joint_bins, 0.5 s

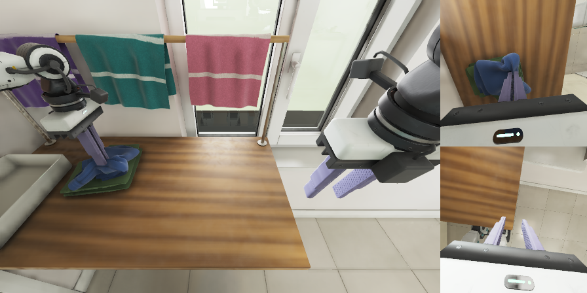R joints 121 56 -92 134 -71 93 -102, 334 -201 192, 17 0 -98, 0 -100 0, 46. L joints 112 54 -112 87 -75 91 -56, 488 344 114, -7 1 -100, -100 -5 7, 4. Torso joints 271. Base. Head 0 42. Camera 154 0 467, 74 0 -67, 0 -100 0

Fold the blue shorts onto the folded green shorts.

128 128 128 128 128 128 128 92 117 103 129 84 147 154 106 0 128 128 128 128 128 128
